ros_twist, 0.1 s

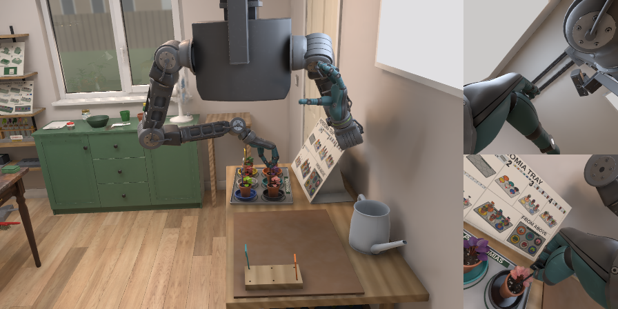R -154 83 1067, 8 20 -98, -6 98 20, 1, tips 15 37 124, 20 53 126, 4 54 125, -13 48 121. L 235 227 1481, 34 -84 42, -1 -45 -89, 96, tips 15 12 123, 21 -106 124, 4 -106 125, -13 -107 122. Base. Camera 1347 162 1688, -92 -15 -36, -14 99 -4

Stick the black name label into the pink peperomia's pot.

right_twist: {linear: {x: 0.002, y: -0.001, z: -0.034}, angular: {x: 0.00, y: 0.00, z: 0.00}}
right_gripper: {position: 0.000}
right_thumb: {thumb_x: 0.000, thumb_y: 0.000, thumb_z: 0.000}
right_index: {index_x: 0.000, index_y: 0.000, index_z: 0.000}
right_middle: {middle_x: 0.000, middle_y: 0.000, middle_z: 0.000}
right_ring: {ring_x: 0.000, ring_y: 0.000, ring_z: 0.000}
left_twist: {linear: {x: 0.000, y: 0.000, z: 0.000}, angular: {x: 0.00, y: 0.00, z: 0.00}}
left_gripper: {position: 0.096}
left_thumb: {thumb_x: 0.000, thumb_y: 0.000, thumb_z: 0.000}
left_index: {index_x: 0.000, index_y: 0.000, index_z: 0.000}
left_middle: {middle_x: 0.000, middle_y: 0.000, middle_z: 0.000}
left_ring: {ring_x: 0.000, ring_y: 0.000, ring_z: 0.000}
cmd_vel: {linear: {x: 0.000, y: 0.000}, angular: {z: 0.00}}
